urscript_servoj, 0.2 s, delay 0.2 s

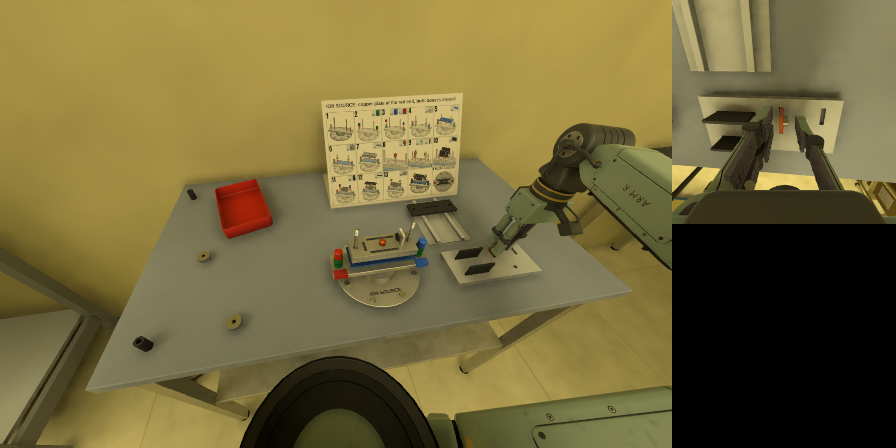R joints 92 108 -90 87 -67 92 164, 603 -384 902, -1 8 -100, 20 -98 -9, 28. Torso joints 598. Base. Head 2 45. Camera 237 2 1329, 70 2 -71, 3 -100 0
servoj([1.6041, 1.8913, -1.5686, 1.5207, -1.1674, 1.6070, 2.8635])
rq_move(195)
set_torso([0.598])
set_base([0.000, 0.000, 0.0000])
set_head([0.0308, 0.7933])

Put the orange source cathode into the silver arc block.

servoj([1.6047, 1.8913, -1.5685, 1.5221, -1.1675, 1.6059, 2.8642])
rq_move(238)
